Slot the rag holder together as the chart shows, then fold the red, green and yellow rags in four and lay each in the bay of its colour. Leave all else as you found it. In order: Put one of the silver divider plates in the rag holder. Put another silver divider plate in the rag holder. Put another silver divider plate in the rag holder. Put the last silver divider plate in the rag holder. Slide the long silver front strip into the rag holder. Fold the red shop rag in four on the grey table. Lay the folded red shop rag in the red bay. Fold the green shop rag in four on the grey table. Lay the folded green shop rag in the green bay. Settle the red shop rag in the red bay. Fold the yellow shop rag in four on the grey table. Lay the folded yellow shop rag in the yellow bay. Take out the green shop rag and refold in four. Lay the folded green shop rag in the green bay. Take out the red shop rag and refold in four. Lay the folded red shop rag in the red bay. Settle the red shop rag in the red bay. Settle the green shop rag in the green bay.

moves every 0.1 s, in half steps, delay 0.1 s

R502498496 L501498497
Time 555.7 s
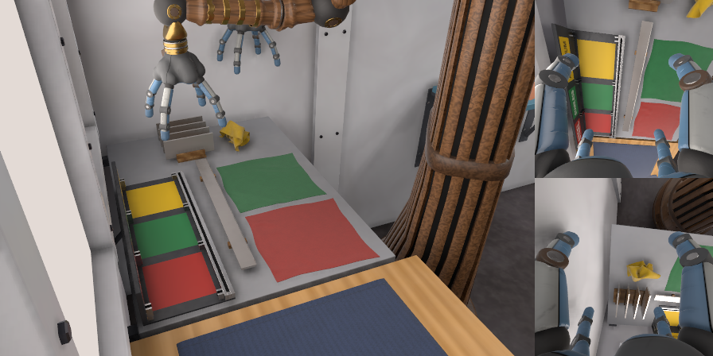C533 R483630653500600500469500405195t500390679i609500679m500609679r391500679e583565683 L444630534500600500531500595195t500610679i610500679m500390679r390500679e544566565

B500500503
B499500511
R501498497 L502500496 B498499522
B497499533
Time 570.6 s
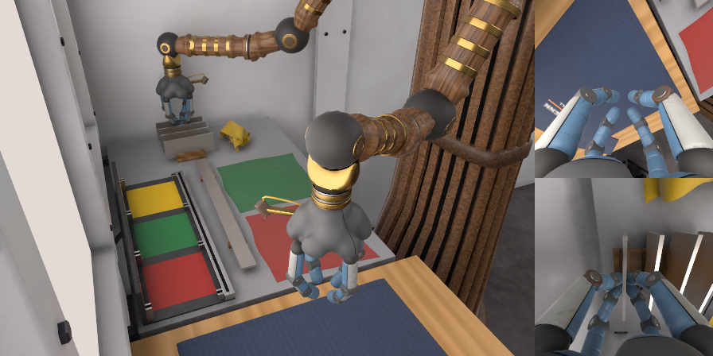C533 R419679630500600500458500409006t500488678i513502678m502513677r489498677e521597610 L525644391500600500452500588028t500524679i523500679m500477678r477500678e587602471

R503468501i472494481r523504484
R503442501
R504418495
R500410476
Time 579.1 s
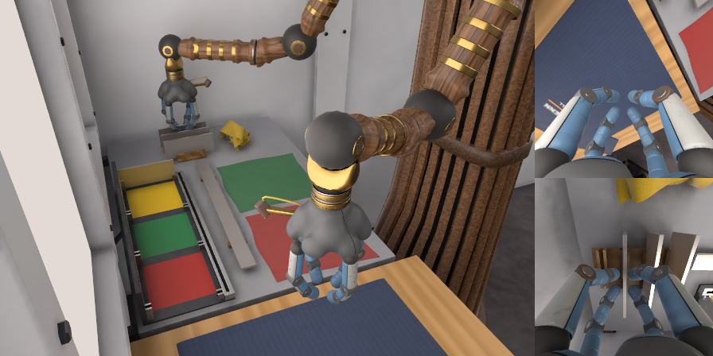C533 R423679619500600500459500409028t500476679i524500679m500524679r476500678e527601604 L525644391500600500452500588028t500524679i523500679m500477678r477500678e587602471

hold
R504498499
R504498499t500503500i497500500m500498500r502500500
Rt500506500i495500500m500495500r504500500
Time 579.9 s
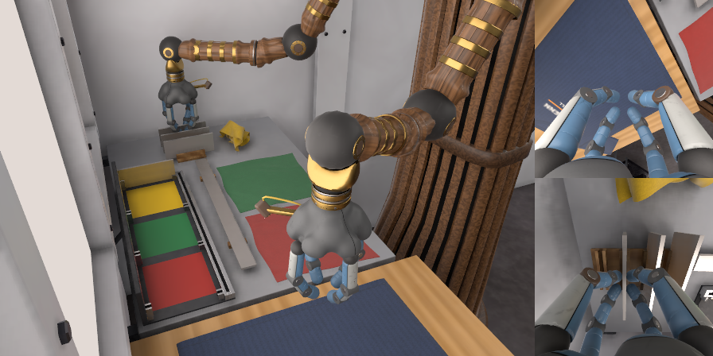C533 R423680619500600501459500409015t500484679i518500679m500518679r481500679e527601604 L525644391500600500452500588028t500524679i523500679m500477678r477500678e587602471

Ri494500500m500495500r505500500
Rt500500499i499500499m500499499r505500500
Rr505500500
Rt500507497i492499496m499493496r505500497
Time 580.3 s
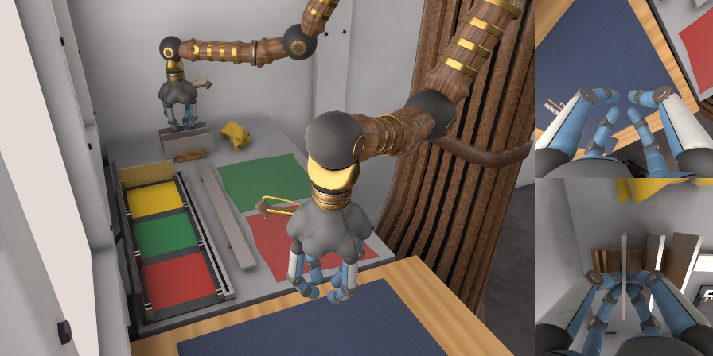C533 R423680619500600501459500409013t500485680i517501680m501517679r485499680e527601604 L525644391500600500452500588028t500524679i523500679m500477678r477500678e587602471

Rt500515493i480499490m499482491r514501491
Rt500521488i471499482m499472483r523501483
Rt500521487i469498480m499471481r526501482
Ri471496480m498472481
Rr524502484
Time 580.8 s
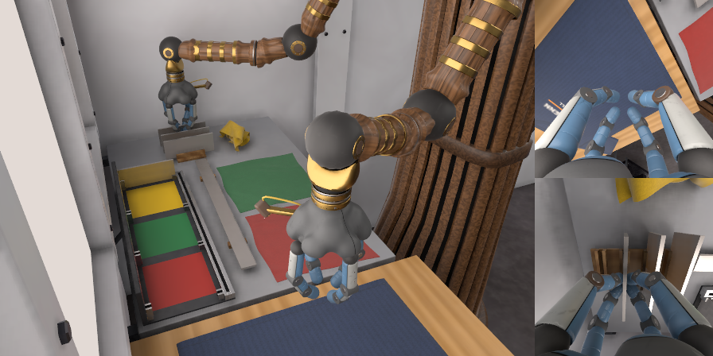C533 R423680619500600501459500409005t500489679i513503679m502513678r489499677e527601604 L525644391500600500452500588028t500524679i523500679m500477678r477500678e587602471

Rm497473482
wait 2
R502494499
R502482499i471495481r523503484
R503464501
R504438499
R503416493t501520487i471494480
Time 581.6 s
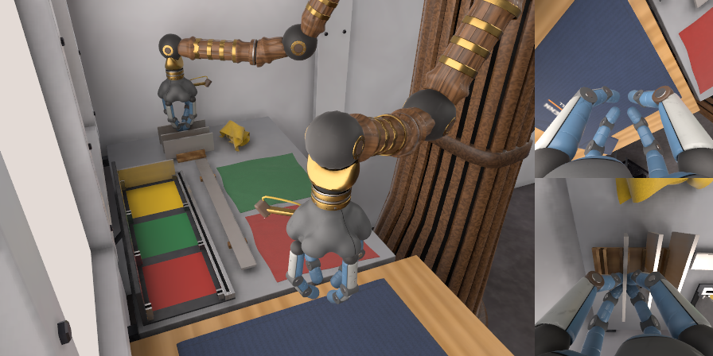C533 R423675619500600501459500409005t500489679i513503679m502513678r489499677e528601604 L525644391500600500452500588028t500524679i523500679m500477678r477500678e587602471

R503410469e493496500
R504420442
R505450415t501520487i471493480m496473482r523504484
R503480394
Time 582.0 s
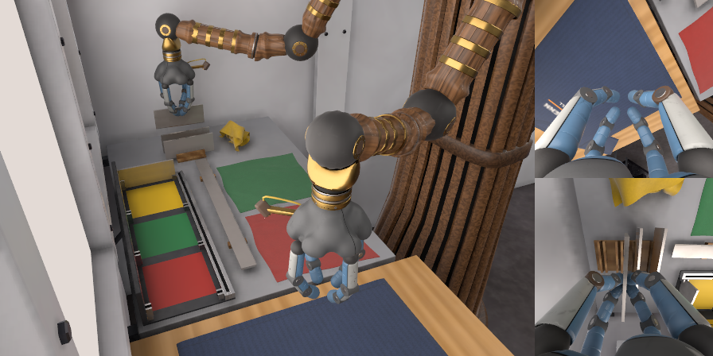C533 R423657610499600501459500409005t500489679i513503679m502513678r489499677e528602602 L525644391500600500452500588028t500524679i523500679m500477678r477500678e587602471

R504496386
R504500386
R504500388
R504498388t501520487i471492480r523505484
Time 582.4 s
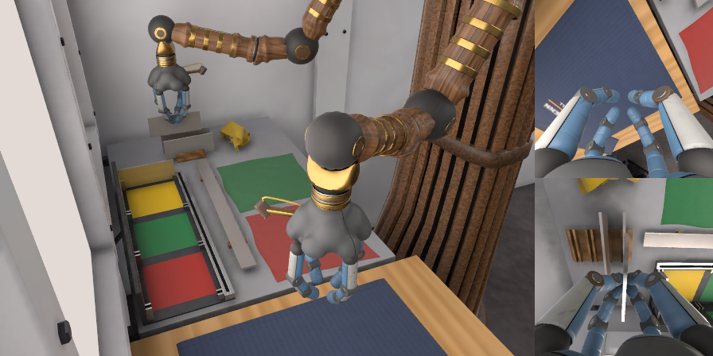C533 R424657586500600501459501409005t500489679i513503679m502513678r489499677e527602595 L525644391500600500452500588028t500524679i523500679m500477678r477500678e587602471

R504496388
R504498388
R504498388t501520487i471491480r523506484
R504498388
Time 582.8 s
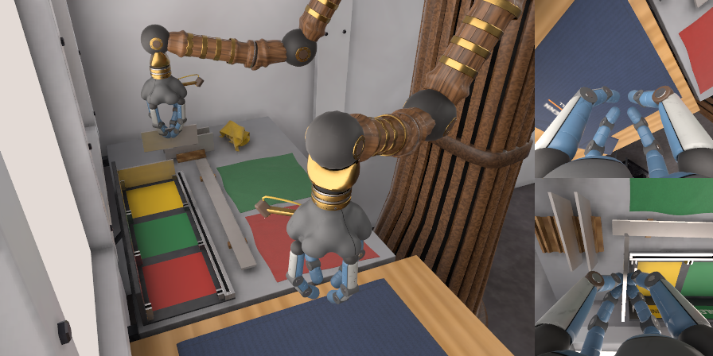C533 R424658561500600501459501409005t500489679i513503679m502513678r489499677e524600587 L525644391500600500452500588028t500524679i523500679m500477678r477500678e587602471

R505496390
R505498390
R504498388t501520487i471490479
R503500391t501520487m495473482r523507484
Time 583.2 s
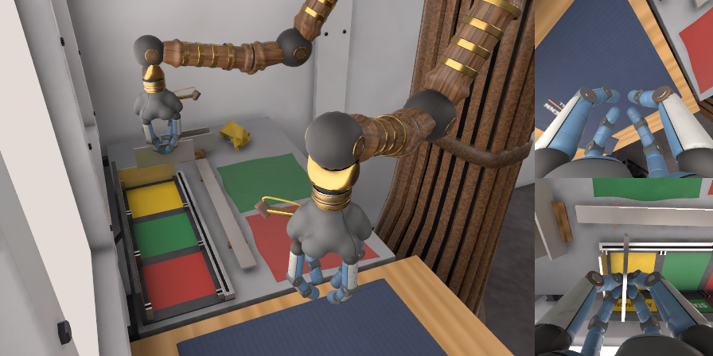C533 R425658537500600501459501409005t500489679i513502679m502513678r489499677e519596578 L525644391500600500452500588028t500524679i523500679m500477678r477500678e587602471

R499506403t501520487
R497518417t501520487i471489479
R494532438t501520487
R491540455t501520487
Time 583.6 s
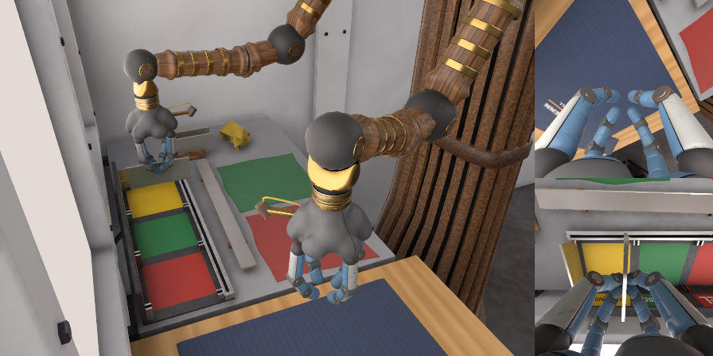C533 R424662516500600502459501409005t500489679i513502679m502513678r489499677e513591569 L525644391500600500452500588028t500524679i523500679m500477678r477500678e587602471

R491536472t502520487
R494526485t502520487r523508484
R497510495t502520487i471488479
Rt502520487
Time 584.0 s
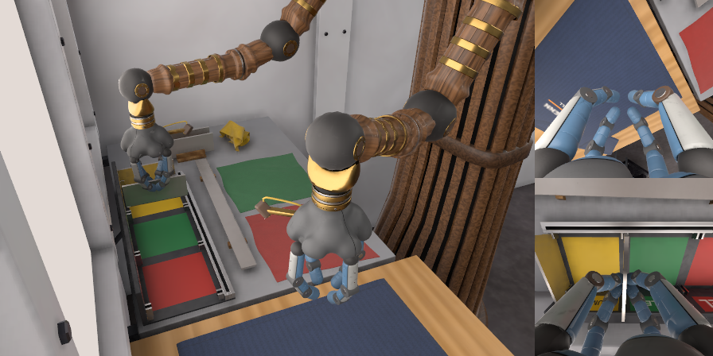C533 R423669510500600501459501409005t500489679i513502679m502513678r489499677e511588565 L525644391500600500452500588028t500524679i523500679m500477678r477500678e587602471

Rt502520487
R502498503498500501500t502520487
Rt502520487
R502504503497498502500t502520487i471487479
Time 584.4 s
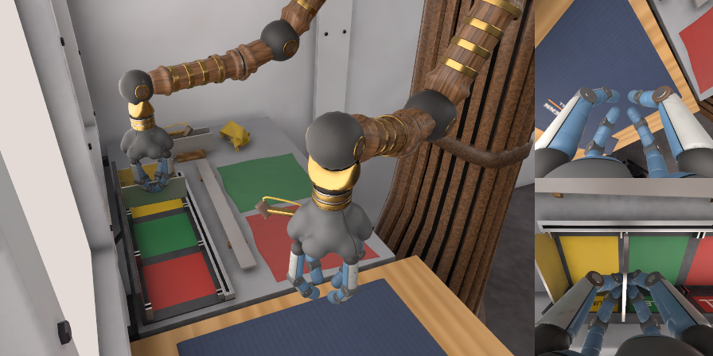C533 R422669510500600500459500409005t500488679i513502679m502513678r489499677e511588566 L525644391500600500452500588028t500524679i523500679m500477678r477500678e587602471

R501510504496496505500t502520487m494474483
R502516506496496505500t502520487r523509484
R502520503t502520487
R504524502t502520487
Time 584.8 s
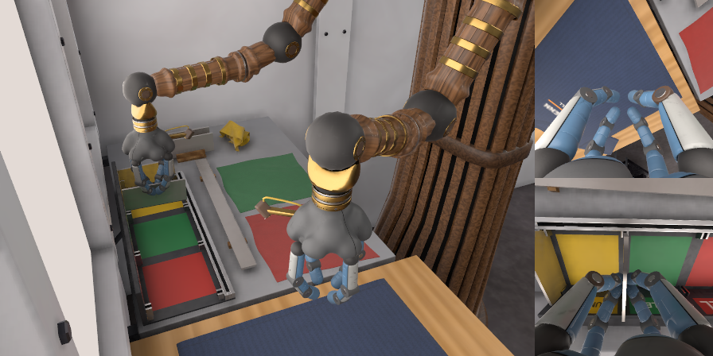C533 R422672511497600498461497408005t500488679i513502679m502513678r489499677e513590567 L525644391500600500452500588028t500524679i523500679m500477678r477500678e587602471

R503524501t502520487i470486479
R501522502t502520487
R500518500501500497500t502520487
R500514500501500494500t502520487
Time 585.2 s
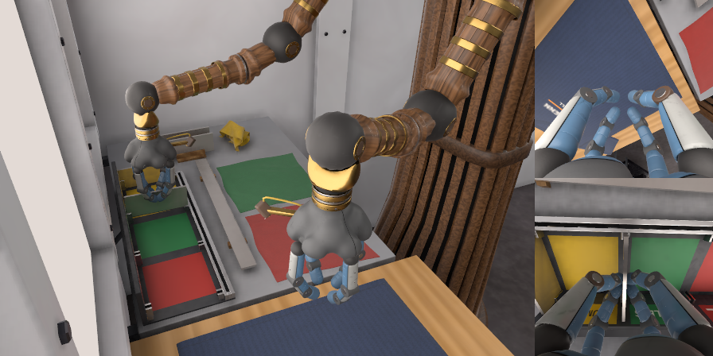C533 R422679511498600498461497408005t500488679i513502679m502513678r489499677e511589566 L525644391500600500452500588028t500524679i523500679m500477678r477500678e587602471

R499510498502500496500t502520487r523510484
R500504500501500497500t502520487
Rt502520487i470485478
Rt502520487
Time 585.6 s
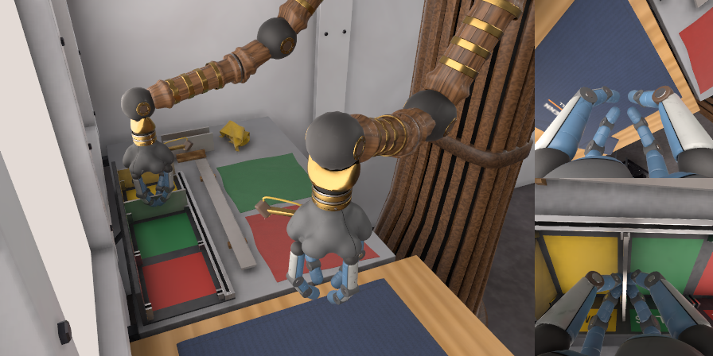C533 R422681510501600499461499408005t500488679i513502679m502513678r489499677e509586564 L525644391500600500452500588028t500524679i523500679m500477678r477500678e587602471

Rt502520487m493474483
R504500502t502516491i475493484m496480488r518508489
Rt501505497i492496495m498493496r506503496
Rt500499500i501500500m500501500r499500500
Rt500499500r499500500
Rt500498500i501499500m499501500r498500500
Rt500498500i502499500m499502500r498501500
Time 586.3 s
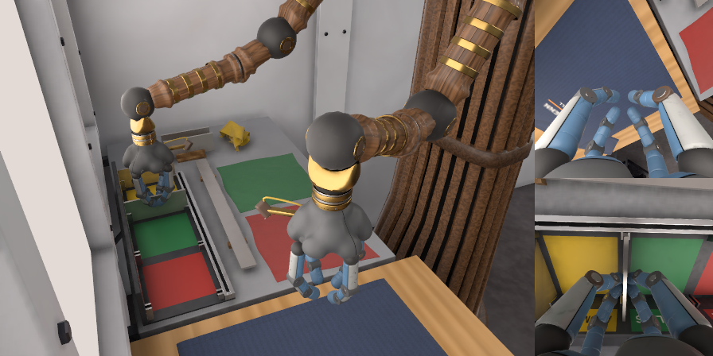C533 R422681510501600499461499408009t500486679i515503679m503515679r487499678e509586564 L525644391500600500452500588028t500524679i523500679m500477678r477500678e587602471

Rt500493499i505498499m499505499r494501499
Rt500489499i510497499m498510499r488501500
Rm498510500r489501501
Rt500496500i505499500m499505501r494501502
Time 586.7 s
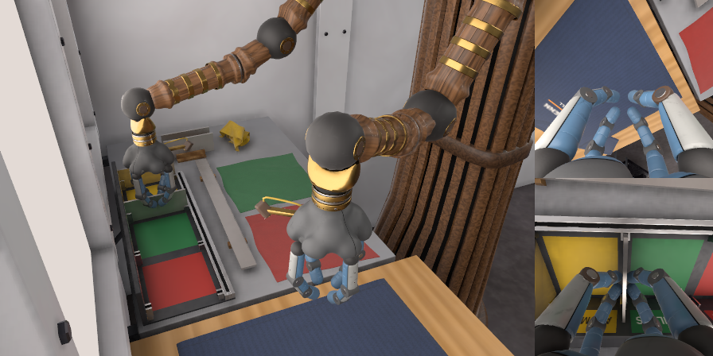C533 R422681510501600499461499408024t500478678i521501678m501522678r479499677e509586564 L525644391500600500452500588028t500524679i523500679m500477678r477500678e587602471

Ri501500501m499500501r499500502
Rr501500501
R503496501
R503486501
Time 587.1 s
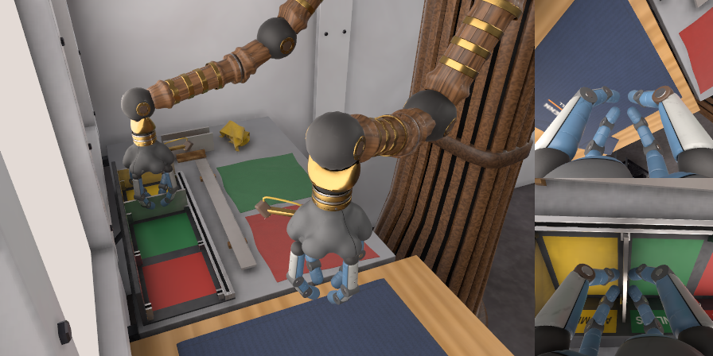C533 R422681510501600499461499408028t500476678i524500679m500524679r476500679e509586564 L525644391500600500452500588028t500524679i523500679m500477678r477500678e587602471

R502472503
R503448508
R504432517
R506440547
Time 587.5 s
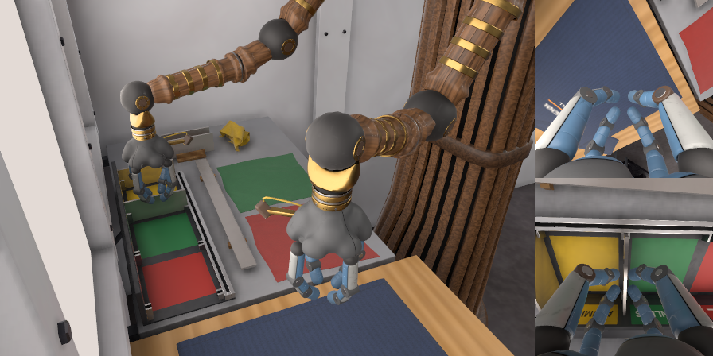C533 R422673511500600499461499408028t500476678i524500679m500524679r476500679e511589567 L525644391500600500452500588028t500524679i523500679m500477678r477500678e587602471

R506460580501500502500
R507480599
R509492605500502500500
R509498605499502503500
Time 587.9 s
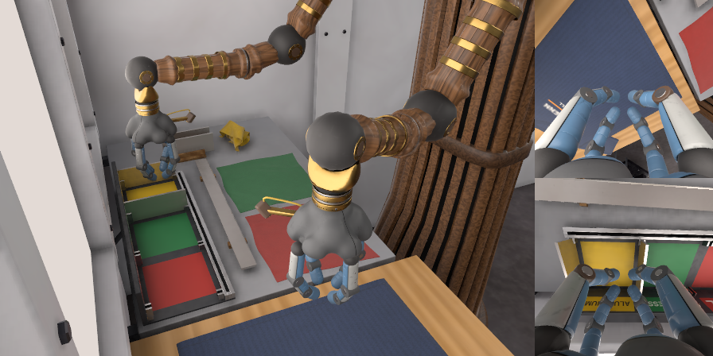C533 R423665528499600498461498408028t500476678i524500679m500524679r476500679e519596578 L525644391500600500452500588028t500524679i523500679m500477678r477500678e587602471

R509498605
R509498605501502502500
R511498604
R511498604501502502500
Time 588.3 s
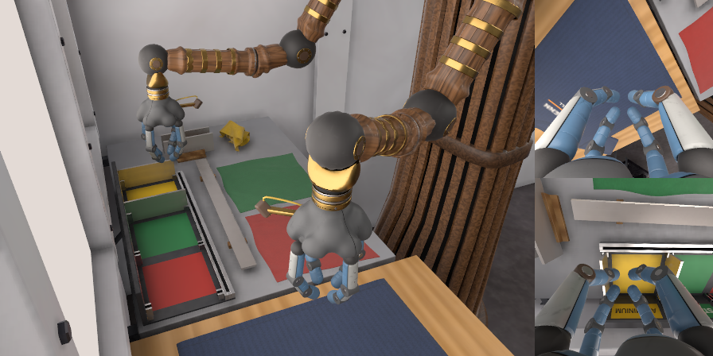C533 R424665551497600498460497409028t500476678i524500679m500523679r476500679e527601586 L525644391500600500452500588028t500524679i523500679m500477678r477500678e587602471

R508498604
R509498603501500502500
R509496603499500503500
R509496603
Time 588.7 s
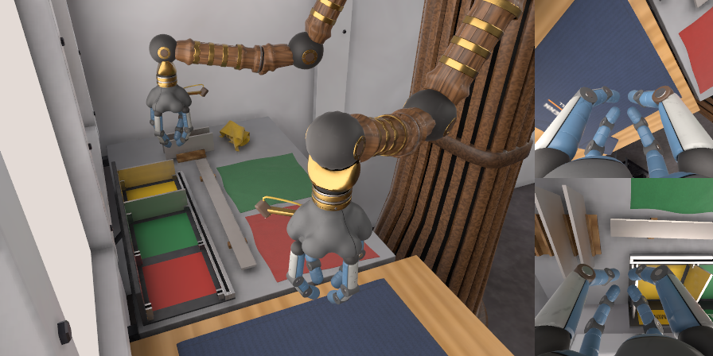C533 R426665574496600497460496409028t500476678i524500679m500524679r476500679e533604593 L525644391500600500452500588028t500524679i523500679m500477678r477500678e587602471

R511498604501502502500
R511498601501502502500
R511498597501502502500e506500530
R508514579501502502500
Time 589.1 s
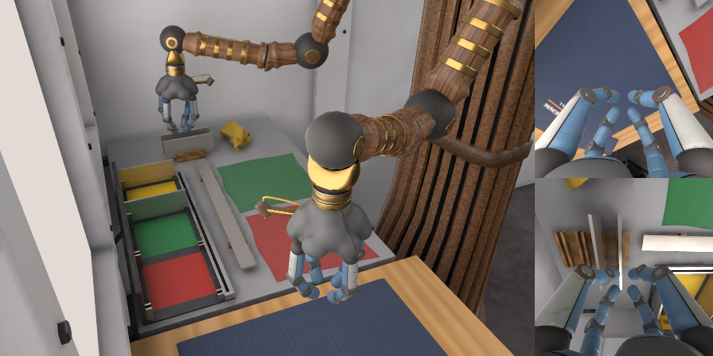C533 R427665596494600496459494409028t500476678i524500679m500523679r476500679e536605599 L525644391500600500452500588028t500524679i523500679m500477678r477500678e587602471

R507530556
R505532528
R503524508501500502500
R502512499
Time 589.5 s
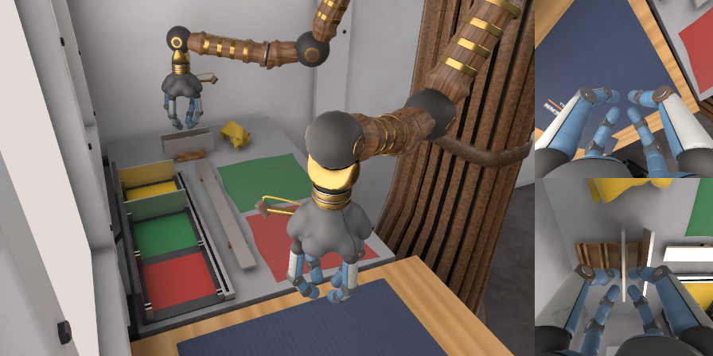C533 R428671607494600496458494409028t500476678i524500679m500523679r476500679e537606601 L525644391500600500452500588028t500524679i523500679m500477678r477500678e587602471

R503502498
hold
hold
R503506501
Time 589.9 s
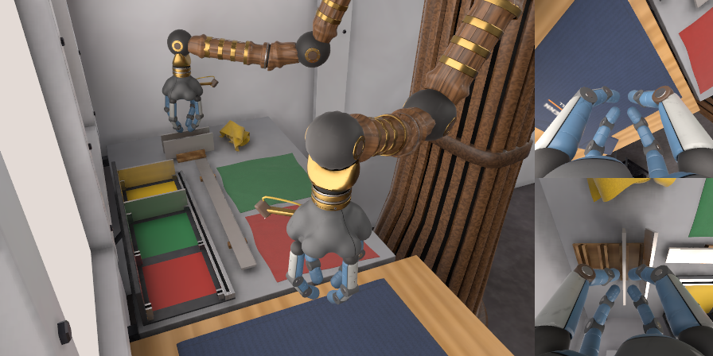C533 R428672607493600497458494409028t500476678i524500679m500523679r476500679e537606601 L525644391500600500452500588028t500524679i523500679m500477678r477500678e587602471

R503516501
R503524498
R503528498
R503524498
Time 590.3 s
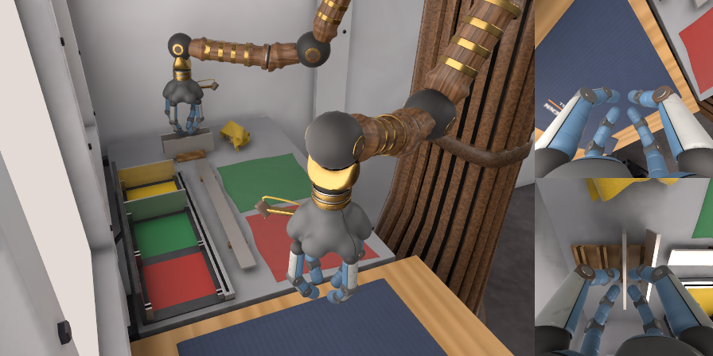C533 R428676607493600497458494409028t500476678i524500679m500523679r476500679e537606600 L525644391500600500452500588028t500524679i523500679m500477678r477500678e587602471

R502516499
R503508501
hold
hold
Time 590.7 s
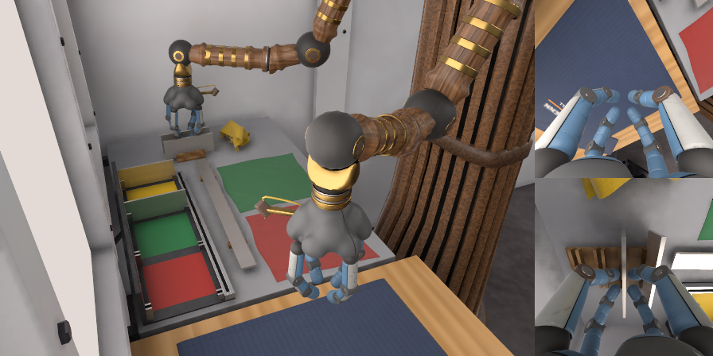C533 R428680607493600497458494409028t500476678i524500679m500523679r476500679e537606600 L525644391500600500452500588028t500524679i523500679m500477678r477500678e587602471

Rt500502500i497500500m500498500r503500500
Rt500504500i495500500m500496500r505500500
Ri494500500m500495501r505500500
Rt500504500i494500499m500495500r506500499
Rt500504501i494500500m500495500r506500500
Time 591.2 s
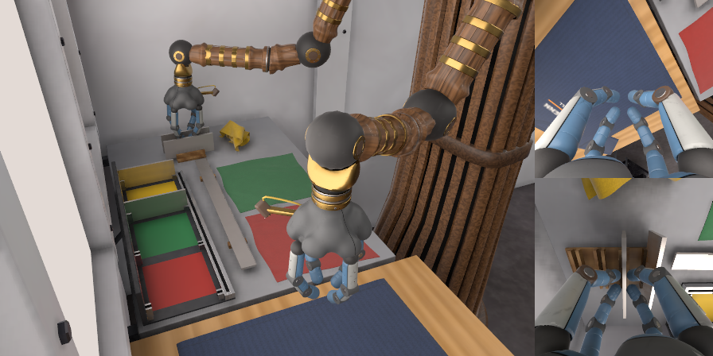C533 R428680607493600497458494409021t500480678i519500679m500520679r480500679e537606600 L525644391500600500452500588028t500524679i523500679m500477678r477500678e587602471

Rt500504501i494500500m500494500r505500500
Rt500505500i495500500m500494500r505500500
Ri499500499m500499499r500500499
Rt500508495i488499493m500488493r512501493
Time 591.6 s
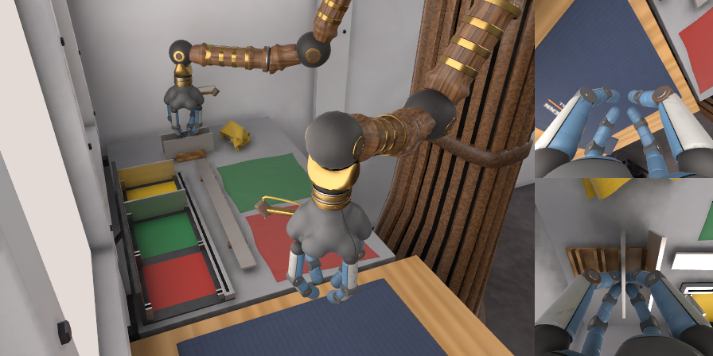C533 R428680607493600497458494409012t500484680i515501680m500516680r484499680e537606600 L525644391500600500452500588028t500524679i523500679m500477678r477500678e587602471

Rt500514490i478499485m499478485r522501485
Rt500519487i470498479m499471479r529501480
Ri472498481m498473482r526502483
Rt500517490i473497482r524503484
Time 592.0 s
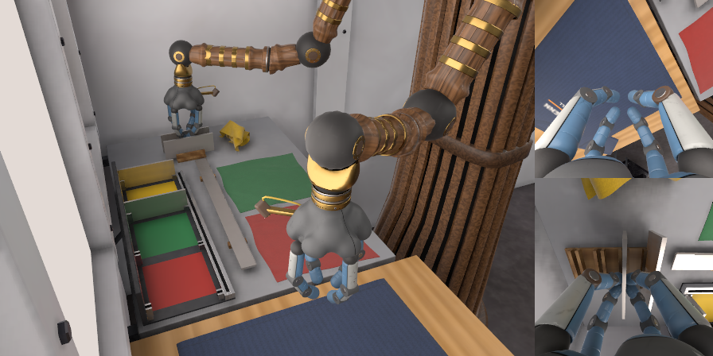C533 R428680607493600497458494409006t500487677i512502678m501513678r489498677e537606600 L525644391500600500452500588028t500524679i523500679m500477678r477500678e587602471

hold
Rr524504485
Rt500517489m497474482r524505484
R502494499
R502482499i473496481
R502468499
R503442501
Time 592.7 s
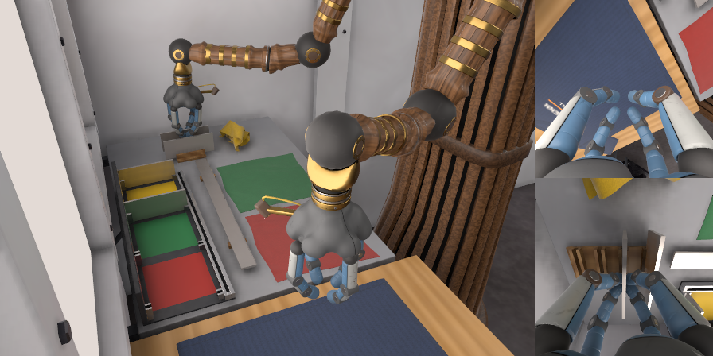C533 R428677607493600497458494409006t500487677i512502678m501513678r489498677e537606600 L525644391500600500452500588028t500524679i523500679m500477678r477500678e587602471

R504418495
R505410475i473495481r524506484
R508418451
R509446421
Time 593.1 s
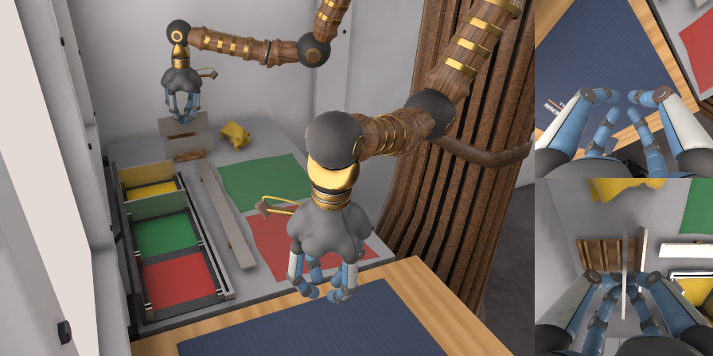C533 R429660602492600497458494409006t500487677i512502678m501513678r489498677e537606599 L525644391500600500452500588028t500524679i523500679m500477678r477500678e587602471

R512476400
R512492390t501517489i473494481m496474482r524507484
R512496390
R512496393
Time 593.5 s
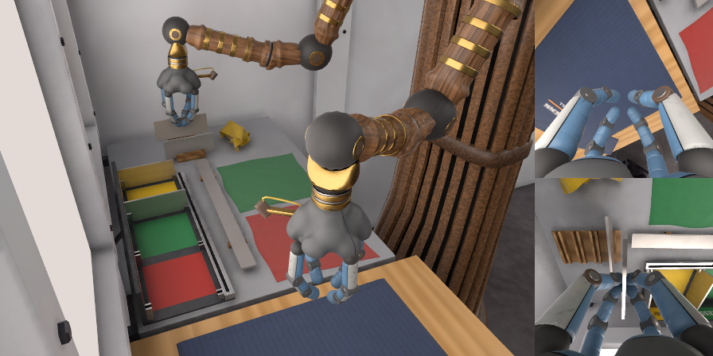C533 R431657579493600497458495409006t500487677i512502678m501513678r489498677e538606594 L525644391500600500452500588028t500524679i523500679m500477678r477500678e587602471

R512496393t501517489i473493481r523508484
R512496393
R513498392
R512498393
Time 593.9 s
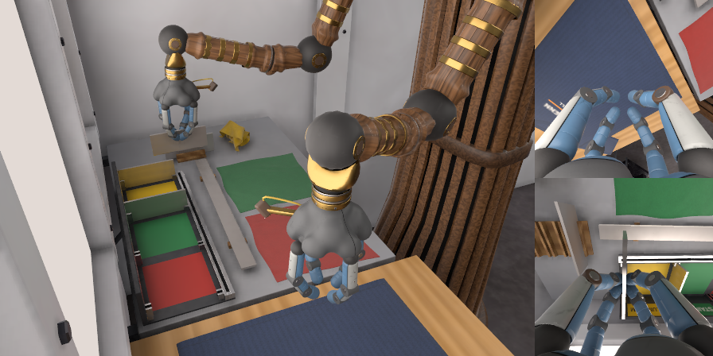C533 R433657555493600497458495409006t500487677i512502678m501513678r489498677e536606588 L525644391500600500452500588028t500524679i523500679m500477678r477500678e587602471

R512498393t501517489i473492481m495474482r523509484
R512496393
R513496394
R513496394
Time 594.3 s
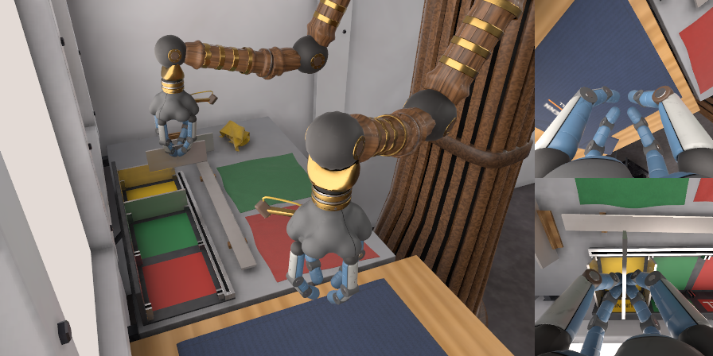C533 R435657532493600498458495409006t500487677i512502678m501513678r488498677e532603581 L525644391500600500452500588028t500524679i523500679m500477678r477500678e587602471

R512496393
R512496393t501517489i473491481r523510484
R512496393
R513496394
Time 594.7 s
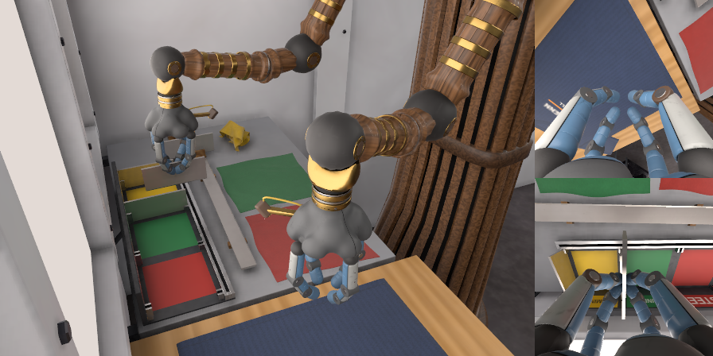C533 R437657508493600498458495409006t500487677i512502678m501513678r488498677e526599572 L525644391500600500452500588028t500524679i523500679m500477678r477500678e587602471

R513496394e462466451
R513496394t501517489i473490481m494474482r523511484
R509498397t501517489
R506508409t501517489r523512484
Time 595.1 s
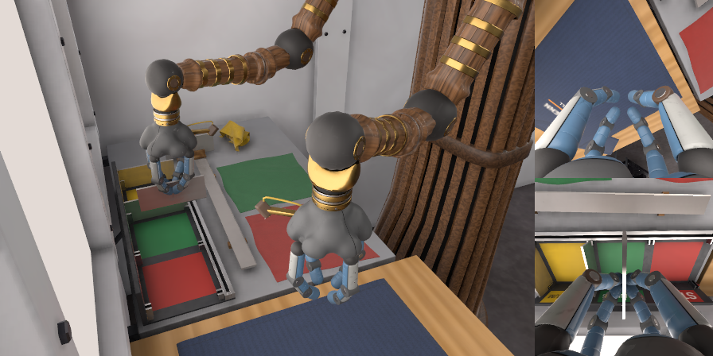C533 R440658484493600498458495409006t500487677i512501678m501513678r488498677e519592560 L525644391500600500452500588028t500524679i523500679m500477678r477500678e587602471

R501518424t501517489
R495532443t501517489
R492540460t501517489
R491534477t501517489i473489481
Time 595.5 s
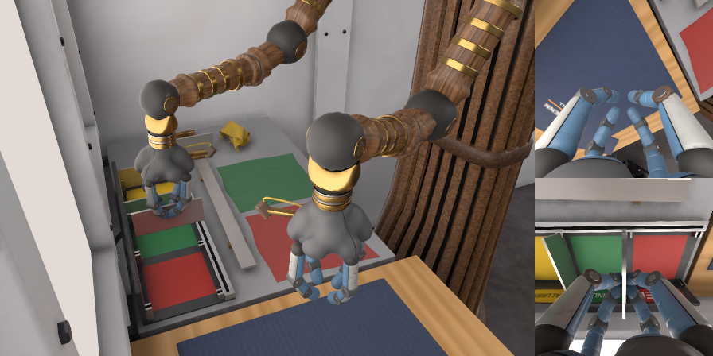C533 R439665470493600498458495409006t500487677i512502678m501513678r488498677e514583549 L525645391500600500452500588028t500524679i523500679m500477678r477500678e587602471

R494524487t502517489m493474482r523513484
R497510495t502517489
Rt502517489
Rt502517489
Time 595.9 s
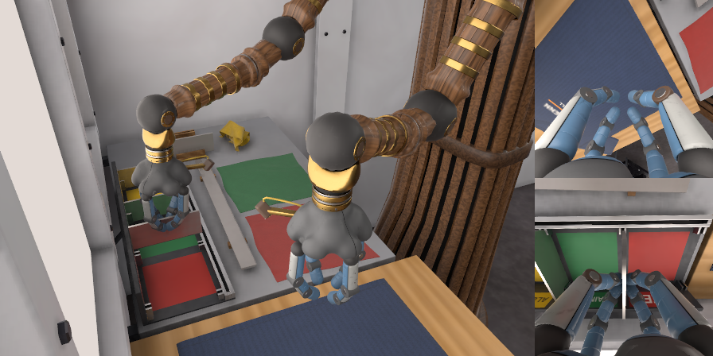C533 R438668467493600497458495409006t500487677i512501678m501513678r488498677e513581546 L525644391500600500452500588028t500524679i523500679m500477678r477500678e587602471

Rt502517489
R501498504t502517489i473488481
Rt502517489r523514484
R501498504t502517489
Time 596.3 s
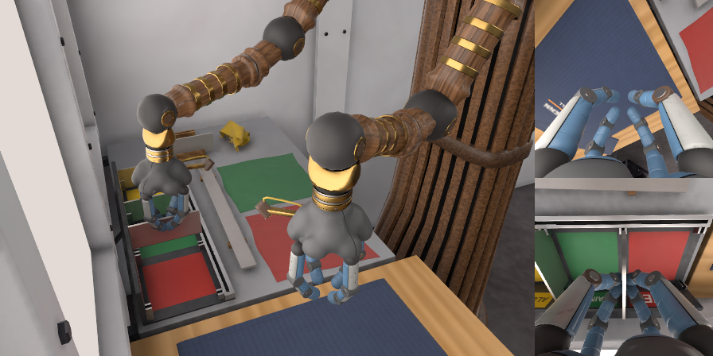C533 R438668468493600497458494409006t500487677i512501678m501513678r488499677e513581546 L525644391500600500452500588028t500524679i523500679m500477678r477500678e587602471

R500498507t502517489
Rt502517489m492474482
Rt502517489
Rt502517489r523515484
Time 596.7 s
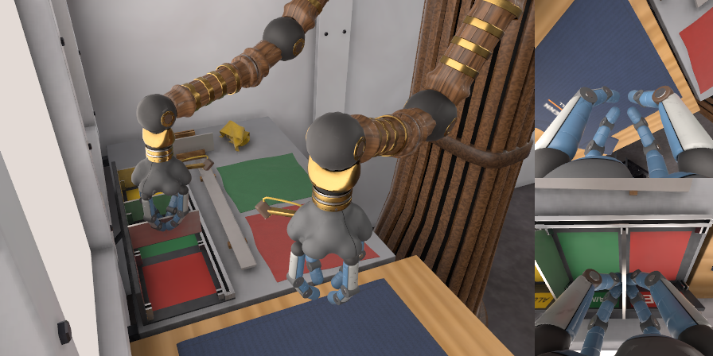C533 R438669468493600497458494409006t500487677i512501678m501513678r488499677e513582547 L525644391500600500452500588028t500524679i523500679m500477678r477500678e587602471

Rt502517489i473487480
R504498502t502517489
R506504501499500503500t502517489
R506510501499500506500t502517489
R506514501499498506500t502517489
R504516502t502517489
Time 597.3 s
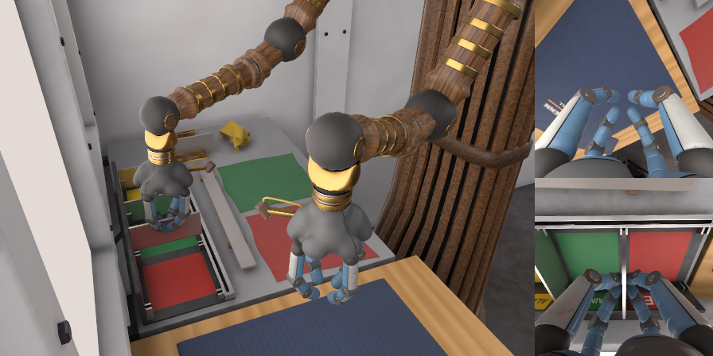C533 R438671468491600497459493409006t500487677i512501678m501513678r488499677e515583547 L525644391500600500452500588028t500524679i523500679m500477678r477500678e587602471

R504520502499500503500t502517489m491474481
R502520503t502517489
R502520503t502517489i473486480
R502518503t502517489
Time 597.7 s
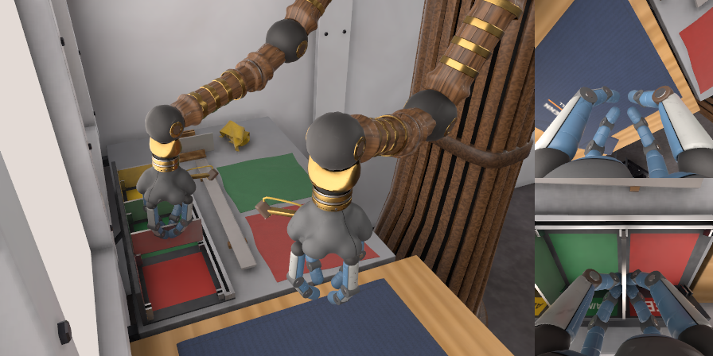C533 R438676468489599497459493409006t500487677i512501678m501513678r488499677e515583546 L525644391500600500452500588028t500524679i523500679m500477678r477500678e587602471

R501516502499500498500t502517489
R501514502501500497500t502517489
R500510500502500496500t502517489
R501508502501500494500t502517489
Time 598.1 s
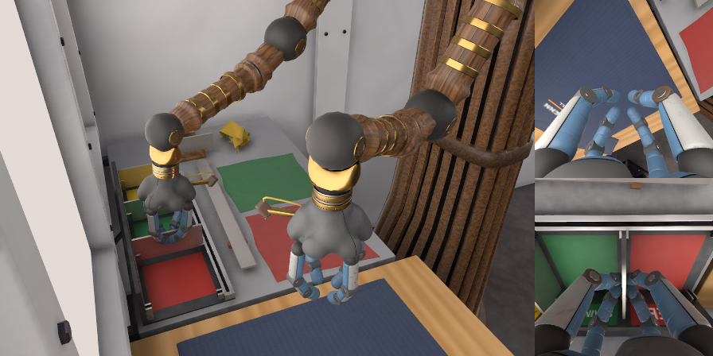C533 R438680468491600497459494409006t500487677i512501678m501513678r488499677e513579543 L525644391500600500452500588028t500524679i523500679m500477678r477500678e587602471

Rt503517489
Rt503517489
Rt503517489m490474482
Rt503517489i472485480
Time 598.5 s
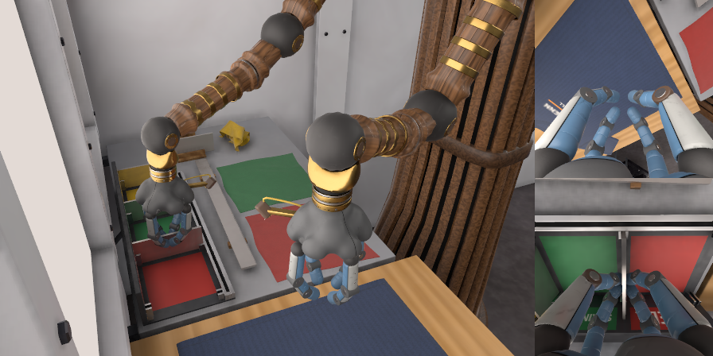C533 R438681468493600497459495409006t500487677i512501678m501513678r488499677e512578542 L525644391500600500452500588028t500524679i523500679m500477678r477500678e587602471

Rt503517489
Rt503517489
Rt503517489
R505496504t503517489
Rt503517489
Rt503517488
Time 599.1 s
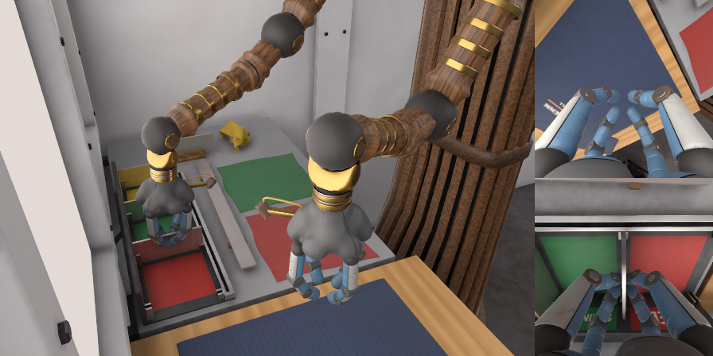C533 R438681468493600497459495409006t500487677i512501678m501513678r488499677e512578542 L525645391500600500452500588028t500524679i523500679m500477678r477500678e587602471

Rt503517488
Rt503516490i473490481m495475483r522510485
R502496503t501507496i488496493m496489494r510504495
Rt500500501i501500500m500501500r500501500
Rt500499500r499500500
Rt500499500i501499500m499501500r498501500
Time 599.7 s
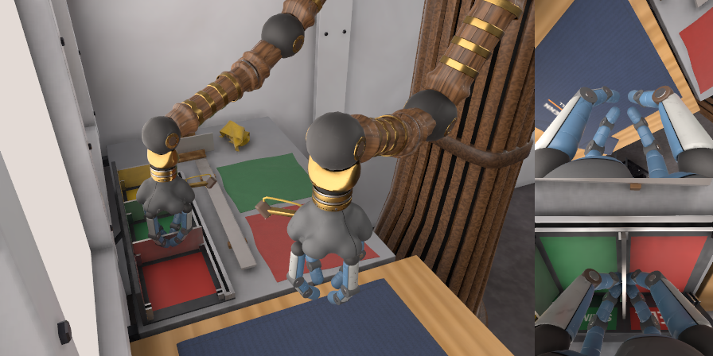C533 R438681468493600497459495409010t500485678i515502679m502515678r487498678e512578542 L525644391500600500452500588028t500524679i523500679m500477678r477500678e587602471

Rt500498499i501499499m499501499r498501499
Rt500496499i503499499m499503499r496501499
Rt500492500i509498500m498509500r490502501
Rt500491501i510498501m498510501r489502502
Rt500496501i507499501m499506501r493502502
